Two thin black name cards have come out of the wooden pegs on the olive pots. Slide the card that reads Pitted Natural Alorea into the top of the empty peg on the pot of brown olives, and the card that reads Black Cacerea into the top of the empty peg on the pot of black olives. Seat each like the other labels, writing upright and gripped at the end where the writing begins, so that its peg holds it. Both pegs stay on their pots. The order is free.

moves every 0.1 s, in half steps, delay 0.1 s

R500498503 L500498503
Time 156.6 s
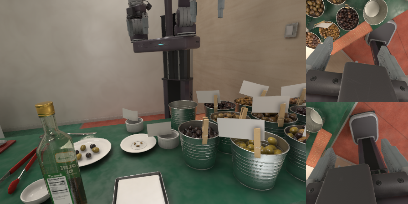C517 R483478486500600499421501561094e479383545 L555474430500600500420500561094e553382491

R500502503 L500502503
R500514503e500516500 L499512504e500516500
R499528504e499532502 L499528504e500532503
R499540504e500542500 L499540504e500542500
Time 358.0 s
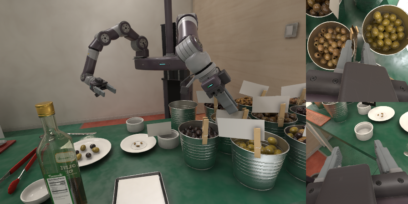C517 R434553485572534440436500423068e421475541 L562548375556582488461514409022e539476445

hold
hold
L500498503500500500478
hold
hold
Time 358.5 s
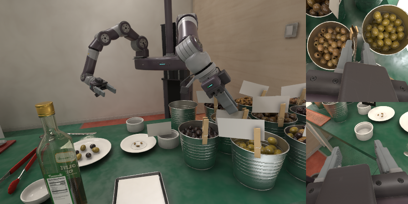C517 R434553485572534440436500423068e421475541 L562549375556582488461514409008e539476445

hold
hold
hold
L499496504500502503500
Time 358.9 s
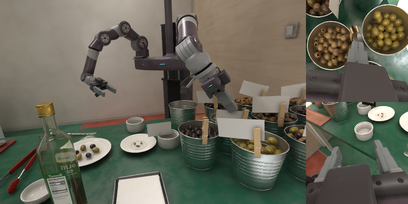C517 R434553485572534440436500423068e421475541 L562549375556582489461514409000e539477445

L497496503502504504500
L496496502503506503500
L495496503503506503500
L495496503502506504500
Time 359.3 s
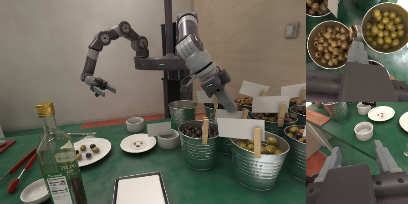C517 R434553485572534440436500423068e421475541 L561548375555583488458515410000e539475445

L495496503502506504500
L495494503502506504500
L495494503503506503500
L497496503503504503500
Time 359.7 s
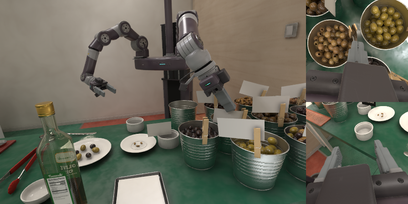C517 R434553485572534440436500423068e421475541 L560548375552585487454515412000e539473446

L499498502502502501500
hold
hold
hold
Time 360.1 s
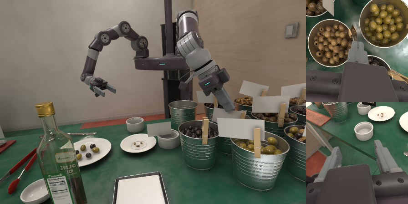C517 R434553485572534440436500423068e421475541 L559548374551585487452516414000e539473446

hold
hold
hold
hold
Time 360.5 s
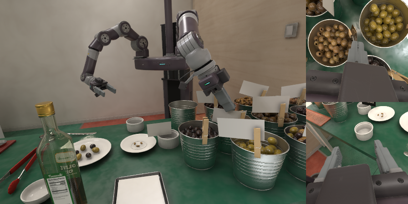C517 R434553485572534440436500423068e421475541 L559548374551585487452516414000e539473446

hold
hold
hold
hold
L500496503
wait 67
L499498504498504499500
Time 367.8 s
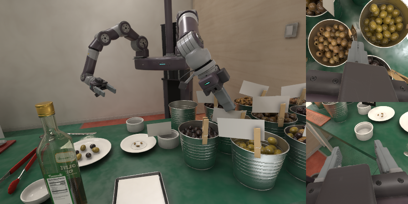C517 R434553485572534440436500423068e421475541 L559548374551585487452516414000e539473446

L499496504498506496500
L499494504498508496500
L498494506500508494500
L498494506498508493500
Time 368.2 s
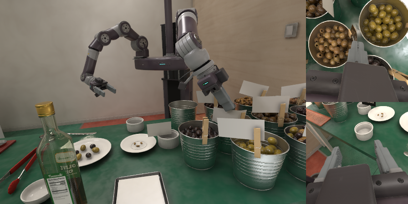C517 R434553485572534440436500423068e421475541 L559547375552584485449516415000e538471446

L499494504498508493500
L500494506498508493500
L500496506498506496500
hold
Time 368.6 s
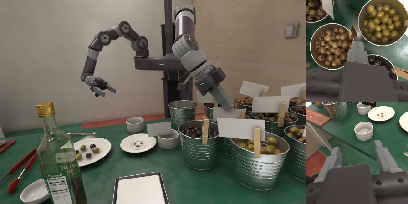C517 R434553485572534440436500423068e421475541 L559547375555581481445518418000e537468447

hold
L502496501
hold
hold
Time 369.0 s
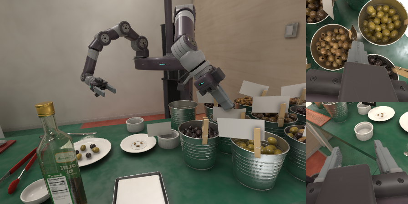C517 R434553485572534440436500423068e421475541 L558547375556581480444518419000e537467447

hold
hold
hold
L502498501500498500500
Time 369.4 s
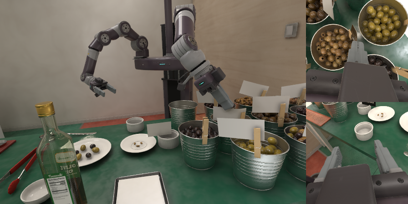C517 R434553485572534440436500423068e421475541 L559547375556581480444518419000e537467447

L503496503
L504494501499496504500
L507494501500494506500
L507494501500494506500
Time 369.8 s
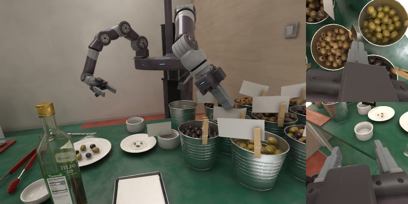C517 R434553485572534440436500423068e421475541 L559546375555581481446517418000e538467447

L504494501500494506500
L504494501500494506500
L504494501500494506500
L504494501
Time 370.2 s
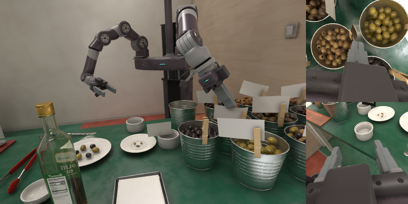C517 R434553485572534440436500423068e421475541 L560545375552584484449516416000e539468447

L503496503500496503500
L503496503
hold
L500498503
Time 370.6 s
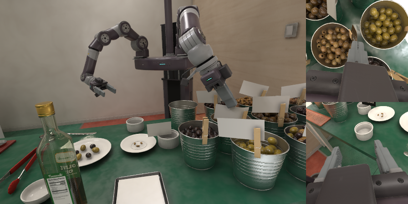C517 R434553485572534440436500423068e421475541 L561545375550585486451515414000e540469446

hold
hold
hold
hold
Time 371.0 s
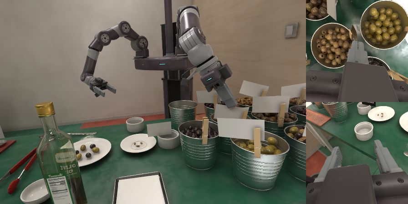C517 R434553485572534440436500423068e421475541 L561545375550585486451515414000e540469446

L502496501501498498500
L500496500503498497500
hold
L502494501
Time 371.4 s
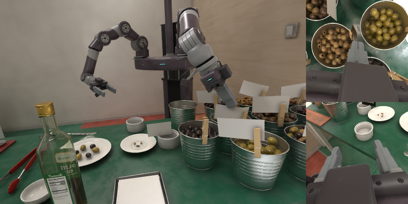C517 R434553485572534440436500423068e421475541 L561545374552585487452516414000e540471446

hold
L502494501498498499500
hold
hold
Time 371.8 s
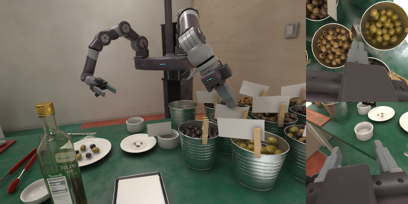C517 R434553485572534440436500423068e421475541 L561545374552585488453516413000e540471446

L500496503
hold
hold
L500496503
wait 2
L500494503
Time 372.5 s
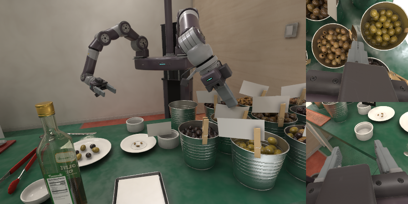C517 R434553485572534440436500423068e421475541 L561544374552584487453516413000e540471446

hold
hold
hold
hold
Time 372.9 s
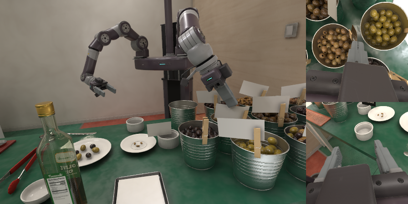C517 R434553485572534440436500423068e421475541 L561544374552584487453516413000e540471446

L500496503
hold
hold
L500494503
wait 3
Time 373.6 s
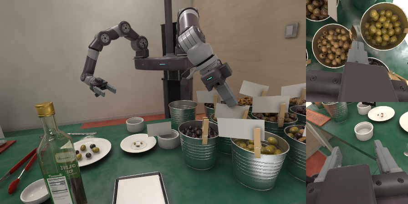C517 R434553485572534440436500423068e421475541 L561544374552584487453516413000e540471446

hold
L500500503
hold
hold
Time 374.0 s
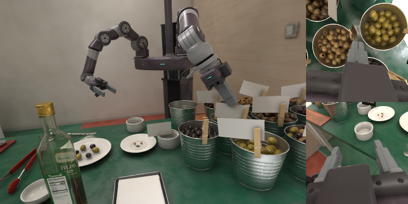C517 R434553485572534440436500423068e421475541 L561543374552584487453516413000e540471446

hold
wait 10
L502498504
hold
hold
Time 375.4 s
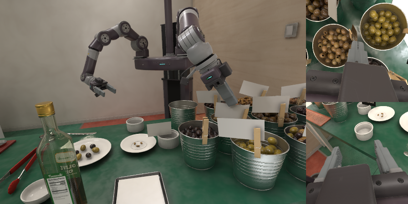C517 R434553485572534440436500423068e421475541 L561543374552584487453516413000e540471446

hold
hold
hold
hold
hold
hold
hold
hold
L500496503
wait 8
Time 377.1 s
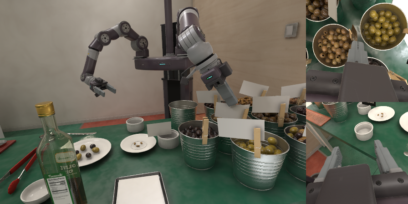C517 R434553485572534440436500423068e421475541 L561543374552584487453516413000e540471446

L502502504
L502502504
L502504504
L502506504
hold
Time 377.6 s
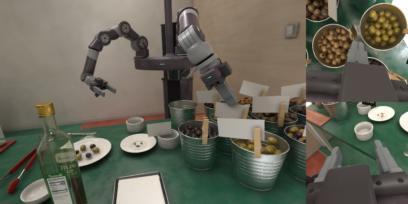C517 R434553485572534440436500423068e421475541 L561543374552584487453516413000e540471446

L502504504502500501500
hold
L503504505
hold
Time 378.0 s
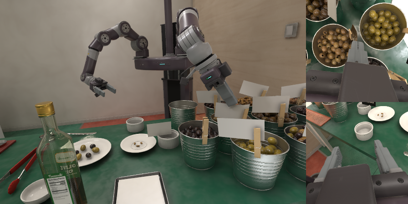C517 R434553485572534440436500423068e421475541 L561543374552584487452516414000e539471446

hold
hold
hold
hold
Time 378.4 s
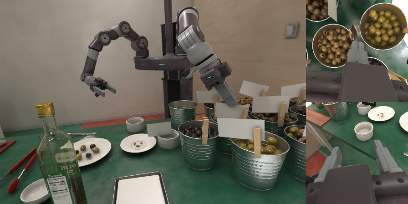C517 R434553485572534440436500423068e421475541 L561543374552584487452516414000e539471446

L502506504
hold
hold
hold
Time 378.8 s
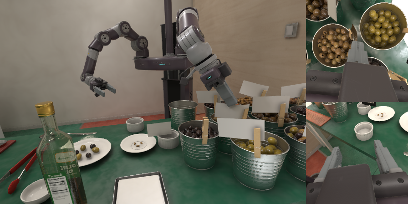C517 R433553485572534440436500423068e421475541 L560543374552584487452516414000e539471446

L503506505
hold
hold
hold
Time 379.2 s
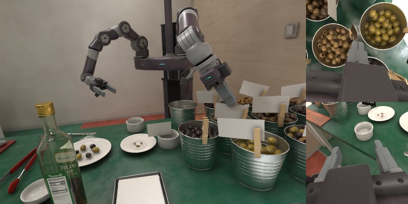C517 R433553485572534440436500423068e421475541 L560543374552584487452516414000e539471446

hold
L503508505
hold
hold
hold
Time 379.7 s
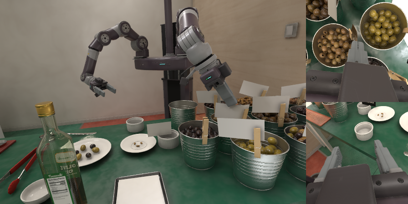C517 R434553485572534440436500423068e421475541 L560543374552584487452516414000e539471446

L502508504
hold
L502506504
hold
R502498501 L502504504
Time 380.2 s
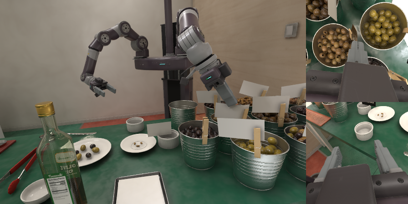C517 R434553485572534440436500423068e421475541 L561543374552584487452516414000e539471446

L502502504
hold
hold
hold
L500498503
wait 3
L500498503500500500518
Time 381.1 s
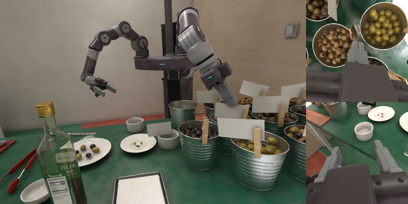C517 R434553485572534440436500423068e421475541 L561543374552585488452516414000e540471446

hold
hold
hold
hold
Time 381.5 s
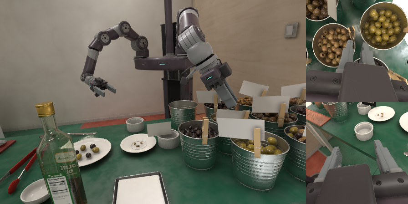C517 R434553485572534440436500423068e421475541 L560543374552585488452517414018e540471446

hold
hold
hold
hold
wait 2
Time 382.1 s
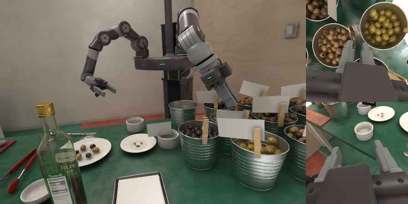C517 R434553485572534440436500423068e421475541 L561543374552585488452517414018e540471446

L500502506495498496500
L501508508490496494500
L499514510490496494500
L499516510
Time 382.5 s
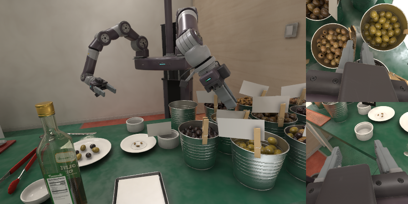C517 R434553485572534440436500423068e421475541 L561545375555582485455514412018e539470446

L499518507497498497500
L500520506
L502522507
L503518505
